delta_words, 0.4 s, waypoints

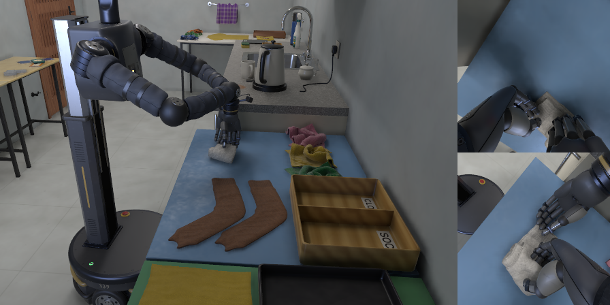R -3 622 1349, -8 79 -61, 11 62 78, 42, tips 15 20 124, 21 79 125, 4 74 125, -13 74 122, -27 77 109. L -8 641 1447, -22 52 -83, -17 -85 -49, 5, tips 15 -37 125, 21 -56 125, 4 -57 125, -13 -58 122, -27 -59 110. Base. Camera 670, 1 43 90, 100 -2 0

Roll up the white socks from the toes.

R left 1 up 3 near 1 tipnear 2 open 9t500496500i500504500m500504500r500505500l500504500 L right 1 down 2 away 1 tipaway 0 open 2t500500500i501499501m500495501r500500500 B500500500
